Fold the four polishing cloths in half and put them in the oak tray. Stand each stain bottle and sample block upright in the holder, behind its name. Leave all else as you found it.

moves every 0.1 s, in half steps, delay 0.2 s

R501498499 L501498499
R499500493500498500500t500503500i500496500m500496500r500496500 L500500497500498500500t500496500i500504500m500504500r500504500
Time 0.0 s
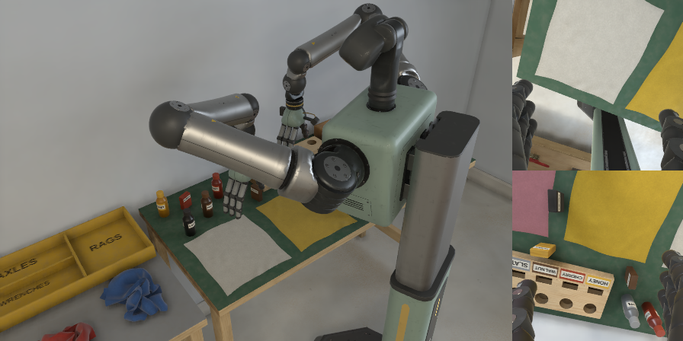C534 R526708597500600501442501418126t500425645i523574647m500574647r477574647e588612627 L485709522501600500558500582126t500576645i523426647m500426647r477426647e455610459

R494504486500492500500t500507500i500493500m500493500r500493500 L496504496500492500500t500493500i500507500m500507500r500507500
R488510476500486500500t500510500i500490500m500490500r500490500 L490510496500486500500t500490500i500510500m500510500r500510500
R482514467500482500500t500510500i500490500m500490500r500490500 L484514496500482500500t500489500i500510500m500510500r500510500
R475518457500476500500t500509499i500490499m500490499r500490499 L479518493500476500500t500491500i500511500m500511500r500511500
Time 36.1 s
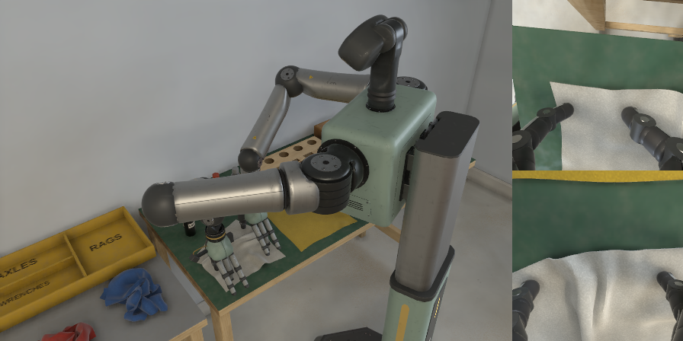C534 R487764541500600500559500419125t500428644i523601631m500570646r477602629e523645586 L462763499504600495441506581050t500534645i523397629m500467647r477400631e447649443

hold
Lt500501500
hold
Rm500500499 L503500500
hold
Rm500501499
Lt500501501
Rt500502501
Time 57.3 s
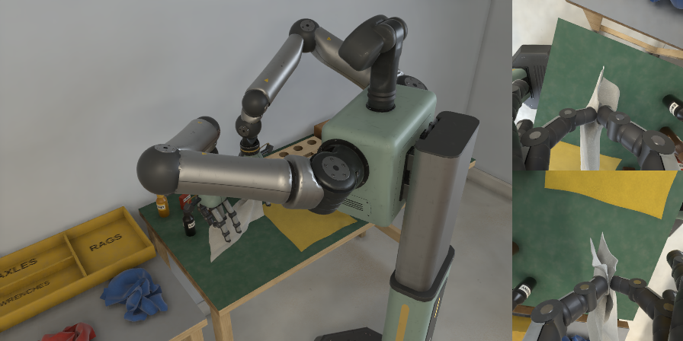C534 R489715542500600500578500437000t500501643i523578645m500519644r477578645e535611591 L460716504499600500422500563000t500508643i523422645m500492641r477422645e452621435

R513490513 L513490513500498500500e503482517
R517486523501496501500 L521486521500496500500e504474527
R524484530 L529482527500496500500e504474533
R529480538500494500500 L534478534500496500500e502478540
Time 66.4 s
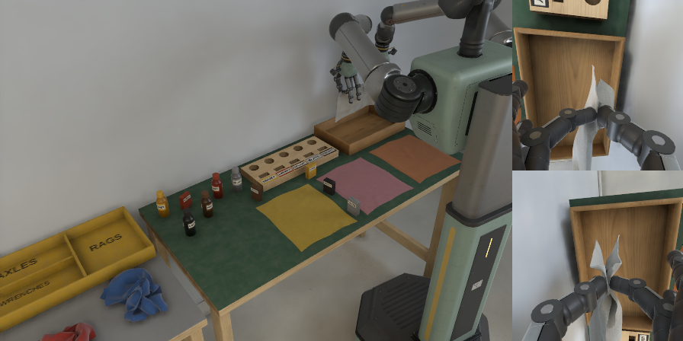C534 R622711735491599512557516419000t500501643i523578645m500519644r477578645e690618685 L583711707491599512443485581000t500508643i523422645m500492641r477422645e569618627

R483534520 L483536520
R490534510 L490534510
R497532503501502501500 L494532503e506542511
R499528499 L499530499
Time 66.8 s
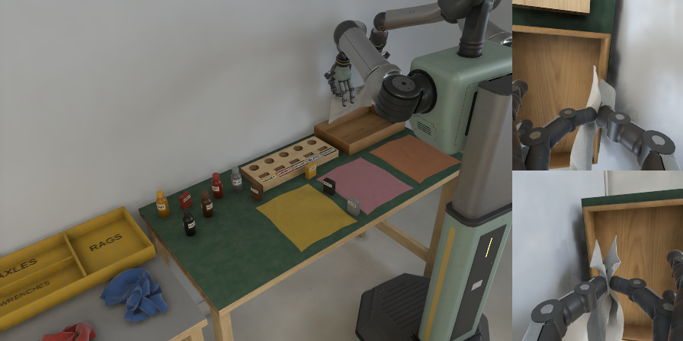C534 R618718742490599514557517420000t500501643i523578645m500519644r477578645e682625685 L579719714490599514443483580000t500508644i523422645m500492641r477422645e574626631

R500522497 L499522496
R500512497 L501512496
hold
L500500494
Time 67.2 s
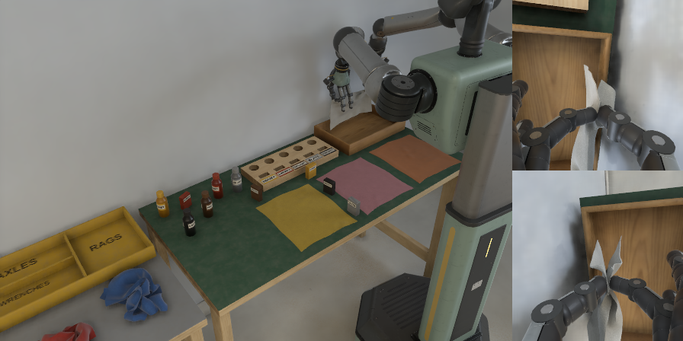C534 R617724742490598514557517419000t500501643i523578645m500519644r477578645e680629686 L578725715490598514443483580000t500508644i523422645m500492641r477422645e574632632

R500498494
hold
hold
hold
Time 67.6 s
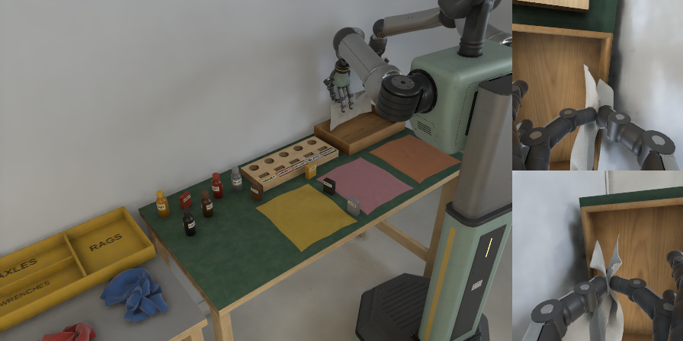C534 R617724742490598514557517419000t500501643i523578645m500519644r477578645e680630686 L578725714490598514443483580000t500508644i523422645m500492641r477422645e574632632

hold
L500498494
hold
hold
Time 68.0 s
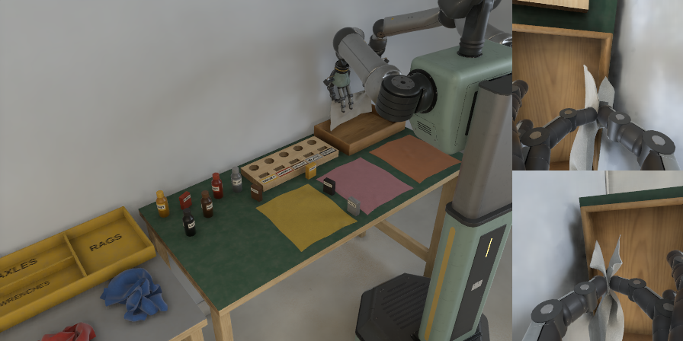C534 R617724742490598514557517419000t500501643i523578645m500519644r477578645e680630686 L578725714490598514443483580000t500508644i523422645m500492641r477422645e574632632

hold
hold
hold
hold
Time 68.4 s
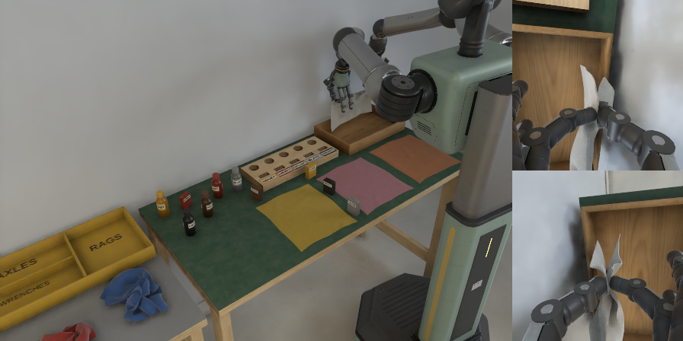C534 R617724742490598514557517419000t500501643i523578645m500519644r477578645e680630686 L578725714490598514443483580000t500508644i523422645m500492641r477422645e573632632

hold
hold
hold
hold
